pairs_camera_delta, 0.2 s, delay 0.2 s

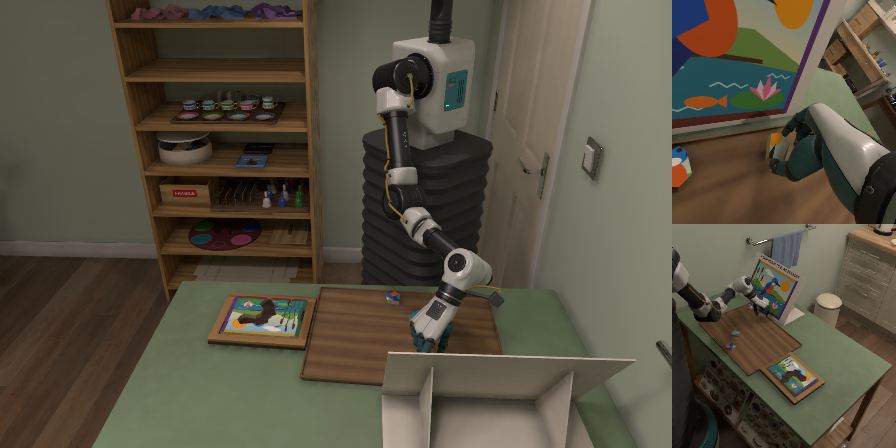R 220 306 1191, 0 88 47, -74 31 -59, 26, tips 15 18 124, 15 74 125, 7 45 67, -9 41 59, -21 40 54. Base. Camera 898, -1 -88 -48

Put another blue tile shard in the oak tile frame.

position x=-73 y=-28 z=+17 rotation rx=+0.2 ry=+7.5 rz=+4.1 grip=-15 thumb thumb_x=+1 thumb_y=+5 thumb_z=-1 index index_x=+1 index_y=-6 index_z=-1 middle middle_x=+0 middle_y=+0 middle_z=+0 ring ring_x=+0 ring_y=+0 ring_z=+0 little little_x=+0 little_y=+0 little_z=+0 | base forward=+0 left=+0 turn_left=+0.0
